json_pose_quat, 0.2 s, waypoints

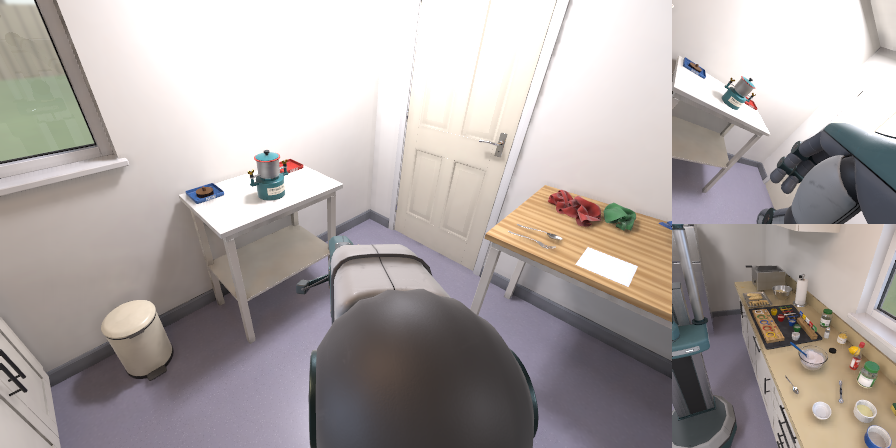R 394 -299 277, 28 -27 -92, 66 -64 39, 27, tips 15 26 125, 24 68 126, 6 68 125. Base. Head -46 33. Camera 2 109 769, 59 -60 -55, -72 -70 0
{"arm": {"position": [0.394, -0.299, 0.277], "rotation": [0.183, 0.902, 0.384, 0.079], "gripper": 0.027, "thumb": [0.015, 0.026, 0.125], "index": [0.024, 0.068, 0.126], "middle": [0.006, 0.068, 0.125]}, "base": [0.000, 0.000, 0.000], "head": [-0.797, 0.578]}

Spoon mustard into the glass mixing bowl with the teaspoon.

{"arm": {"rotation": [0.183, 0.902, 0.383, 0.078], "thumb": [0.015, 0.026, 0.124], "middle": [0.006, 0.067, 0.125]}, "base": [0.023, 0.001, 0.088], "head": [-0.796, 0.577]}
